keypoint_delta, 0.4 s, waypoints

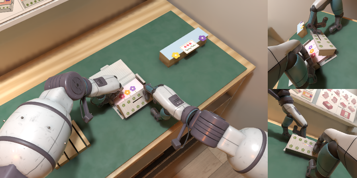R 40 746 410, -43 84 32, -40 -50 77, 16, tips 24 32 134, 26 84 135, 9 54 93. L -110 757 440, -5 99 14, -77 5 -63, 0, tips 24 -43 132, 27 -68 135, 9 -55 79. Base. Camera 1579, -2 84 54, 100 2 0

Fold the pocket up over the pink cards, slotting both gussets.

R497501504499499503503503496t500500500i500500500m500500500 L501506500494500496501500502t501487493i502510496m500500500 B500500500
